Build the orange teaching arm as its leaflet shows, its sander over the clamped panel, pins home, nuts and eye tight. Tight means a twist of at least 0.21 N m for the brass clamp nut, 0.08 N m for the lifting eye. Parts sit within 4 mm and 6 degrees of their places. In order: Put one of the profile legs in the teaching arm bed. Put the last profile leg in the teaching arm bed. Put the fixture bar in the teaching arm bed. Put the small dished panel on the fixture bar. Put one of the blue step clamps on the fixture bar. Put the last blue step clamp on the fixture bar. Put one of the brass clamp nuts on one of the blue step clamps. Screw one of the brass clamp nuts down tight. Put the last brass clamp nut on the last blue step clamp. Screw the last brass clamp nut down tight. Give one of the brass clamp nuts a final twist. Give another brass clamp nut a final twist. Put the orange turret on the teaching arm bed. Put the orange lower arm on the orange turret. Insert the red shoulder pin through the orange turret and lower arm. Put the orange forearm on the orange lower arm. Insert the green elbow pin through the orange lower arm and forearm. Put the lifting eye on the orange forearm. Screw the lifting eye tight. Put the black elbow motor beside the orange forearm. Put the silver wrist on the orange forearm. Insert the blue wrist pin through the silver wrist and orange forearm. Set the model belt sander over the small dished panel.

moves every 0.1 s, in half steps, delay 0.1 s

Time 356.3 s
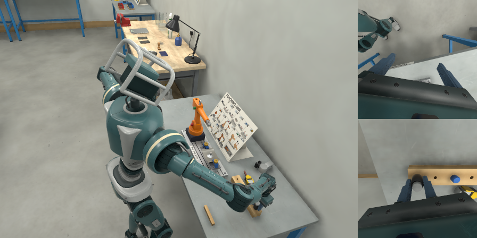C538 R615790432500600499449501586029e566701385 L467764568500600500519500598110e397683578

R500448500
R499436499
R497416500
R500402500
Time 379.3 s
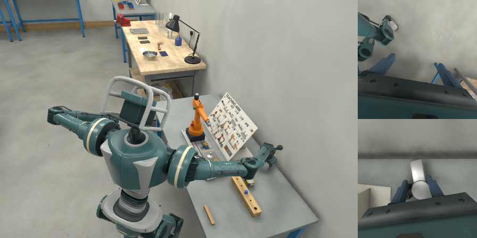C538 R654795513534589531554508416048e592724441 L412790535501600501465500594110e348708507

R502516496494500500500
R499504501499500501516
R497494506501502499500
hold
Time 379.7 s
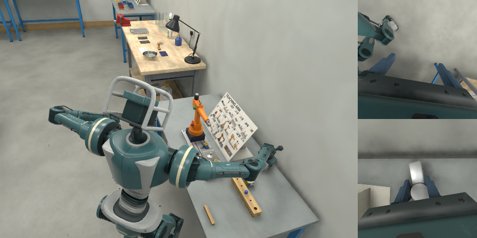C538 R654795513532589531554510417043e593724438 L413790535500600500465500594110e348709507

R501498499499500499500
hold
hold
R500498500
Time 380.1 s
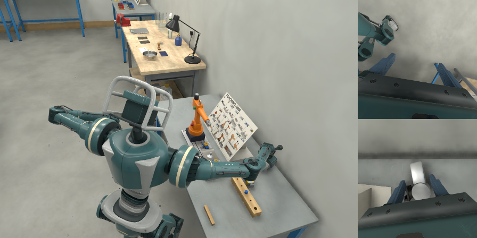C538 R654795513533589531554509416061e593724438 L413790535500600500465500594110e348708507

R500494500
R500488500
R500482500
R500478500
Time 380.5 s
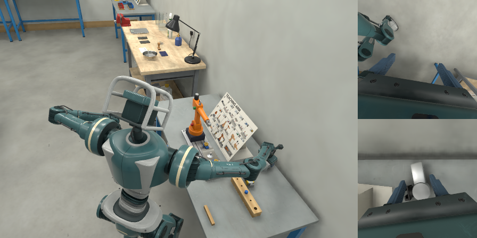C538 R654792513533589531554509416061e593723438 L412790535500600500465500594110e348708507

R500484500
R500490500
R500496500
hold
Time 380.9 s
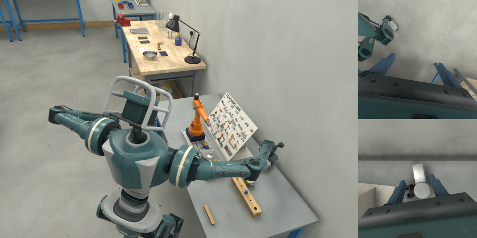C538 R654789513533589531554509416061e594721437 L412790535500600500465500594110e348708507

hold
R500500500
L500504500e500506497
Re503498497 L500510500e499514499
R500500500e504502496 L500518500e499520499
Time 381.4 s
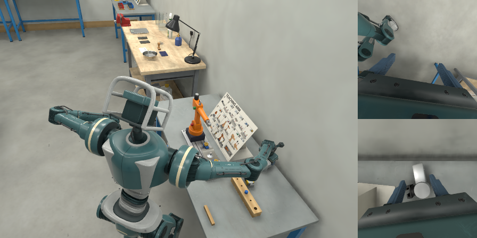C538 R654789513533589531554509416061e594721437 L413790535500600500465500594110e348709507

Re504510493 L500524500e500524500
Re503518492 L500530500e500530500
Re503522492 L500534500e500536500
R501498499e503524492 L500538500e500540500
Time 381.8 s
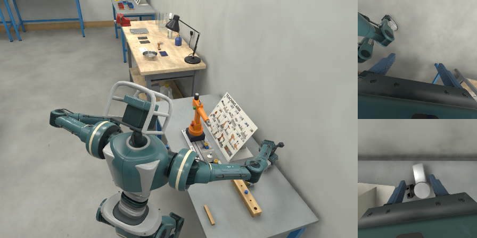C538 R654789513534589531554509416061e595723435 L413796535500600500465500594110e348714507

Re503524492 L500540500e500540500
Re504524493 L500544500e500540500
Re503528494 L500544500e500542500
Re503528494 L500542500e500542500
